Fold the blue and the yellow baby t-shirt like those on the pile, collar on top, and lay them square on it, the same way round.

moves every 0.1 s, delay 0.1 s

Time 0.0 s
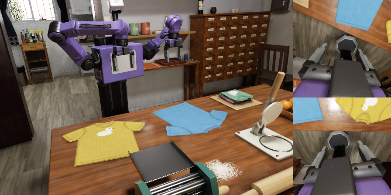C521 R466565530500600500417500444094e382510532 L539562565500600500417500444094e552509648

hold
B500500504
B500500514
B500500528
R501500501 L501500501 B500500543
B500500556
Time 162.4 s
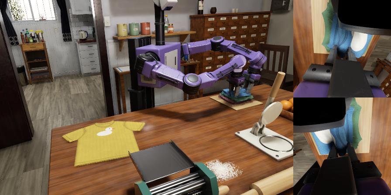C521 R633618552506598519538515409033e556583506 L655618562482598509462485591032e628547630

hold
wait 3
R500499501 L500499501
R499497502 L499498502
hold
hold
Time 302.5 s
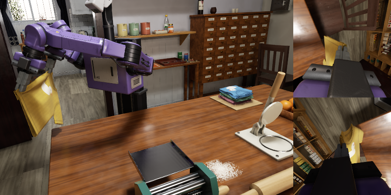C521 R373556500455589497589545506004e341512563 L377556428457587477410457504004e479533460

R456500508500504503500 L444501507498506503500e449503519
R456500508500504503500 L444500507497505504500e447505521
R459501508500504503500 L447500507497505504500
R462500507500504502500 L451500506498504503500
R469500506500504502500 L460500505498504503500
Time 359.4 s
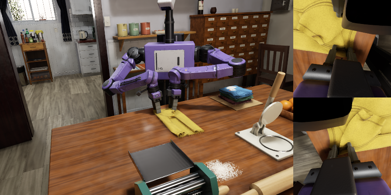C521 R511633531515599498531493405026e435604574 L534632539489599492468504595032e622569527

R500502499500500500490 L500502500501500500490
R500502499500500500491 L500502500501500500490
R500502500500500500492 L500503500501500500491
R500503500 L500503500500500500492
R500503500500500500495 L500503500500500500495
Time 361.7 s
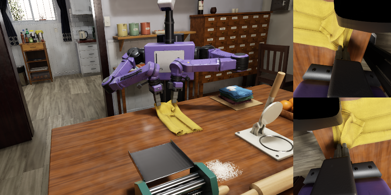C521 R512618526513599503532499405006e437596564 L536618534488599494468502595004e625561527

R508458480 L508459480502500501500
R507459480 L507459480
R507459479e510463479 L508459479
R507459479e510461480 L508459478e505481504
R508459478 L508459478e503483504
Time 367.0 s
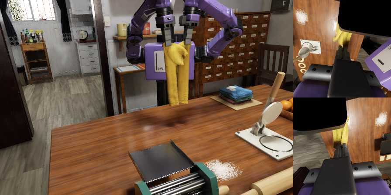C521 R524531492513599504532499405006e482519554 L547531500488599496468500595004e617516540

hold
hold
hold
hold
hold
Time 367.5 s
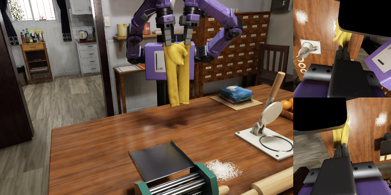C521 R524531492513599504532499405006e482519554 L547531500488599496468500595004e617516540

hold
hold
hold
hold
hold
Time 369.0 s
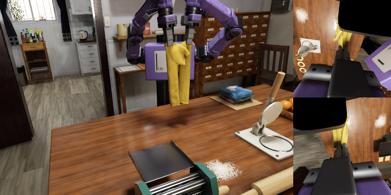C521 R526531492513599504534499406006e484519552 L549531500489599496466500594004e619516542

R502500501 L503500501 B500500555
B500500563
B500500570
R501500500 B500500576
B500500581
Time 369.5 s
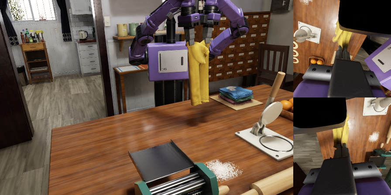C521 R553531492511599506553499415006e499519542 L574531505490599493448500585004e634516559

L501499501 B500500584
L501499501500499500500 B500500586
R500499501 B500500586
B500500585
B500500582
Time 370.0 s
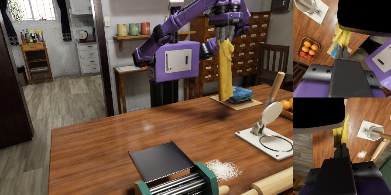C521 R591531501509599510575500434005e524519534 L607531520492599491425500566004e648516589

B500500578
B500500573
B500500566
B500500558
R499500499 L499500499 B500500549
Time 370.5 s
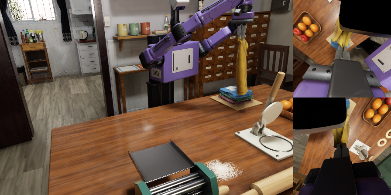C521 R621531519506599511590500456005e548519533 L632531542495599489410500543004e653516619

B500500540
R498500498 B500500529
L499500499 B500500518
L498500499
R498500498
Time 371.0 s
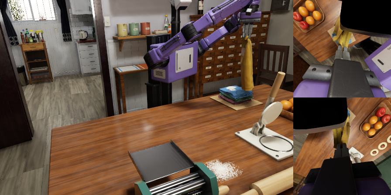C521 R633531530505599512595500468005e559519535 L641531554496599488405500532004e652516634

hold
hold
hold
hold
hold
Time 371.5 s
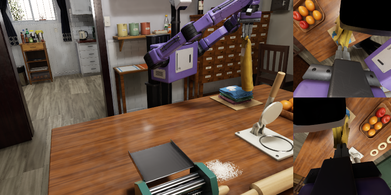C521 R633531530505599512595499468005e559519534 L641531554496599488405500531004e652516634

hold
hold
hold
hold
hold
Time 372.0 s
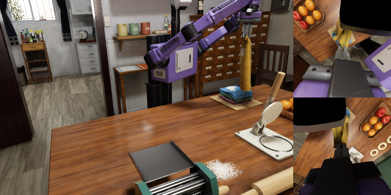C521 R633531530505599512595499468005e559519534 L641531554496599488405500531004e652516634

hold
hold
hold
hold
hold
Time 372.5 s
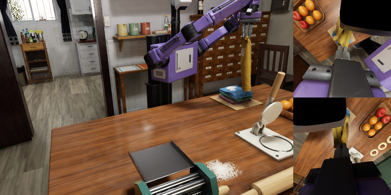C521 R633531530505599512595499468005e559519534 L641531554496599488405500531004e652516634

hold
hold
hold
hold
hold
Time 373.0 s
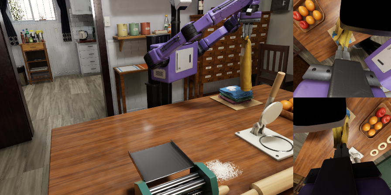C521 R633531530505599512595499468005e559519534 L641531554496599488405500531004e652516634

hold
hold
hold
hold
hold
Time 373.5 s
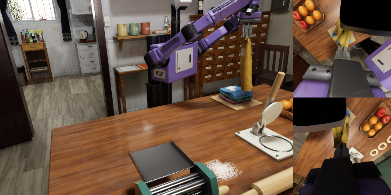C521 R633531530505599512595499468005e559519534 L641531554496599488405500531004e652516634

hold
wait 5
R500500500500502500500 L502500500500502500500
R501500500500504500500 L505500499500504500500
R502500501500508500500 L509500498500508500500
R503500501500511500500 L512500497500511500500
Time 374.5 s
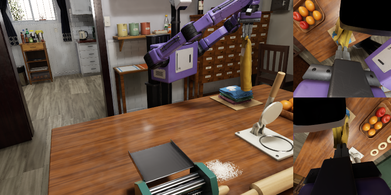C521 R633531530505599512594499467005e559519534 L641531554496599488405500532004e652516634

R503500502500514500500 L514500496500514500500
R503500502500515500500 L516500496500516500500
R503500502500516500500 L516501496500517500500e500503494
R504501502500517500500 L517501495500517500500e498500495
R504501503500517501500 L516501495500517500500e496498496
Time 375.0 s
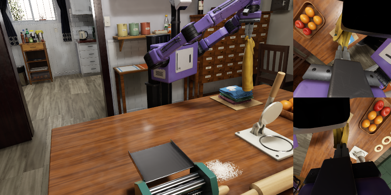C521 R634531531507599511588500452005e560520534 L647531552494599489413500548004e653518631

R504502504500518500500 L516501495499517500500e496497495
R504502504500518500500 L515502495499518500500e496498495
R504503505500518500500 L515502495500518500500
R504503505500518500500 L515503495500518500500
R504504505500518500500e499502496 L515504495500518500500e497500491
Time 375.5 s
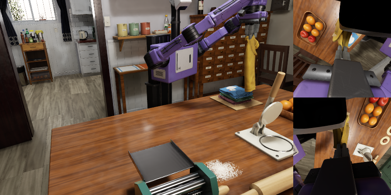C521 R636532532509599510574500433005e560521533 L653532550491599490426500567004e651517629

R504505506500518500500 L514505495500518500500e496500492
R503505507500518500500 L513506496500518500500e495498493
R503506508500517500500 L513506495500518500500e494498491
R503506507500517500500 L513506495500518499500e495499492
R503507507500517500500 L512506495500517499500e496501491
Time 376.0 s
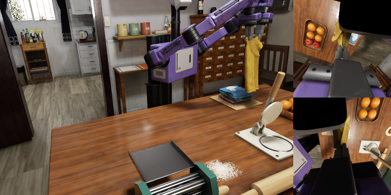C521 R638533534511599507557500418005e560522532 L658533548489599493443499582004e650517626

R503507507500516500500 L511506496500515499500e497502492
R502506506500513500500 L509506497500513500500e497502493
R502504505500510500500 L506504497500510500500e497500494
Le498500497
hold
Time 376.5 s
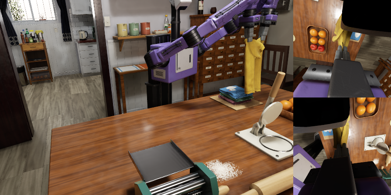C521 R639536537512599505540500408005e561525530 L662536547488599495460500592004e648517622

hold
L500500500500501500500
hold
hold
L500500500
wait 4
R499500503 L499500503
R498500506 L499500506
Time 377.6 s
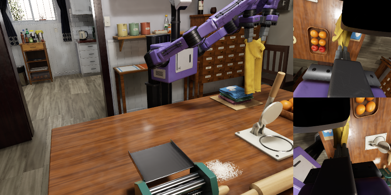C521 R639536537512599505537500407005e561525530 L662536546488599496463500593004e648517622

R497501511 L498500511
R496501514500501500500 L497501514
R496502516 L496502516
R496504516 L496504516
R496507515501500500500 L496507515
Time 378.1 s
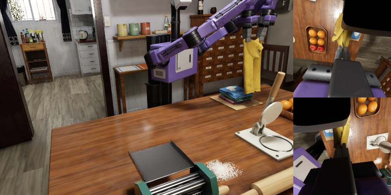C521 R638536541512599504537500407005e561526529 L661537550488599495463500593004e650517626

R496511514e498506492 L496511514
R496515512 L497514512
R496517511 L497516511
R495517511 L496517511
R495517511 L495517512
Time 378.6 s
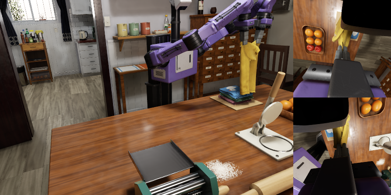C521 R637541546512599505537500407005e560528526 L660541555488599495463500593004e654519634

R495516512 L495516512
R494516512 L494516513
R494515513 L494515512
R494515513 L494515513
R494515513 L494515513
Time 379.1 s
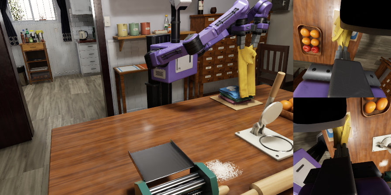C521 R635547551512599505537500407005e560534522 L658547560488599495463500593004e658522640

R494515513 L494514513
R494514513 L494514513
R493514513 L494513513
R494513512 L494513513
R494512512 L495512512
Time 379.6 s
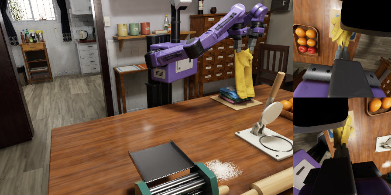C521 R633553556512599505537500407005e561538521 L656553565488599495463500593004e660524646

R495509510 L496510510
R496507508 L497507508
R497505505 L497504505
hold
hold
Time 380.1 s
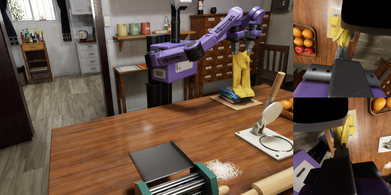C521 R632556559512599505537500407005e561542520 L655556568488599495463500593004e661526651

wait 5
L500500500
hold
hold
R499501502 L499502503e503506503
R498504505 L498504505e503507505
R496507509 L496507509
R495510512 L495510512
R493513514 L494513515
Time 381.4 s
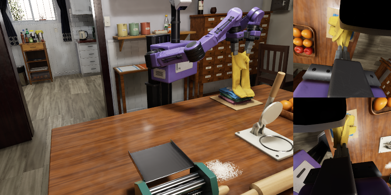C521 R631557560512599505537500407005e561543520 L654557569488599495463500593004e662528652

R492515516 L493515516
R492516517 L492516517
R492516518 L492516518
R491516518 L492516518
R491517518 L492517518
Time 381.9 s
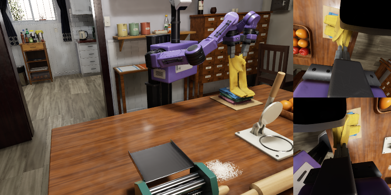C521 R629562565512599505537500407005e563548519 L652562575488599495463500593004e663531658

R491517518 L491517518
R491517517 L491517518
R491517517 L491517518
R491517517 L492517517
R492517516 L492516516
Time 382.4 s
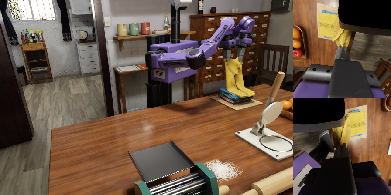C521 R626569573512599505537500407005e564553520 L649569582488599495463500593004e664535666

R493516515 L493515515
R494513513 L494513512499500500500
R495510510 L495510510
hold
R498503503
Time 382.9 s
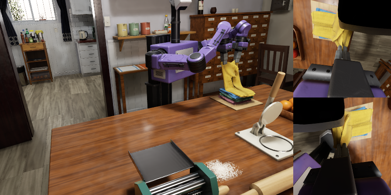C521 R623575578512599505537500407005e565558521 L646575587488599495463500593004e664539671

hold
hold
R500500500499500500500 L500500500
hold
hold
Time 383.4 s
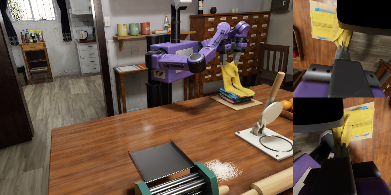C521 R623575579512599505537500407005e565558521 L646575588488599494463501593004e663539672

R499500502 L499500502
R497500504499500500500 L498500504
R496501507498500499500 L497501507499501500500
R495501510497500499500 L496501510498501499500
R494501512497500498500 L495501513497501499500
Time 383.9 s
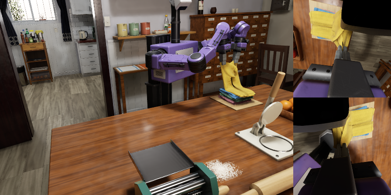C521 R622575580512599504537499407005e566558522 L646575589488599494463501593004e663540673

R493500514496500498500 L494500515496500498500
R493500515496500498500 L493500516496500498500
R493500516496500499500 L493499516496500498500
R493500515496500499500 L493500515
R493500514497500499500 L494500514497500499500
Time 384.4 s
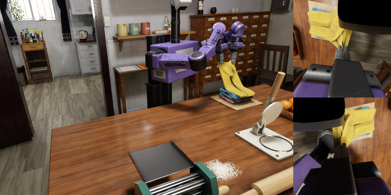C521 R620576585515599499537493407005e567557524 L643576594490599489463506593004e661543680

R494500511497500499500 L495500511
R496500509498500499500 L496500509498500499500
hold
hold
hold
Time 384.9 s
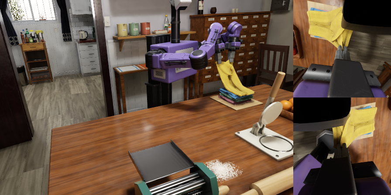C521 R619576590516599495537490408005e569555527 L642576599491599486463510592004e660546685

hold
L500499500
hold
R499500501 L500499501
R498500502 L499500502499500499500
R499502501 L499502501
R501505497501500500500 L501505497500500500500
R504509490502500501500 L504508490502501501500
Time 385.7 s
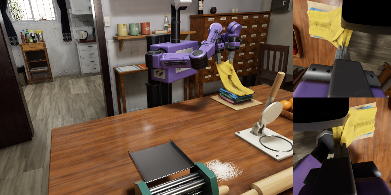C521 R618576590516599495537490408005e569555527 L642576599492599486463510592004e659546686

R507511483503500501500 L507511483
R508511479504500502500 L509512479503500501500
R509509477504501502500 L509510478504500502500e510493475
R509507478505501502500 L509507478505500502500e511493472
R509506478505500502500 L509505478505500502500
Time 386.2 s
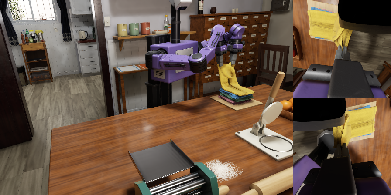C521 R621579585515599499537494407005e567559524 L644579594490599489463507593004e662544681

R509505478506500502500 L509505478506500502500
R509506478506500503500 L509506478506500502500
R509506478506500503500 L509507478506500502500
R509508478506500503500 L509507479506500502500
R508508479506500503500 L509508479506500502500
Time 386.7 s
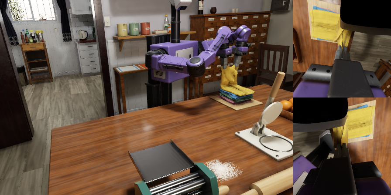C521 R624582576512599506537502407005e564563520 L647582586487599497463498593004e665541669

R508509479506500503500 L509509480506500503500
R508511480506500502500 L508511480506500503500
R508512480506501502500 L508512481506500503500
R507514481507500503500 L508513481506500502500
R507514482507500503500 L508514482506500502500
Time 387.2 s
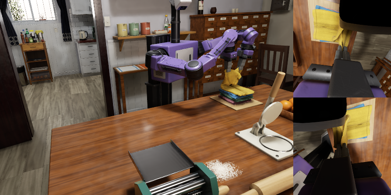C521 R627585569508599514537510408005e561568517 L650585578484599505463489592004e666539658

R507515482507500503500 L507515482506500502500
R507516483506500503500 L507516483506500503500
R507517484506500503500 L507517484506500503500e501506473
R506517485506500503500 L507517485506500502500e501509473
R506518485506500502500 L506518486506500502500e500508474
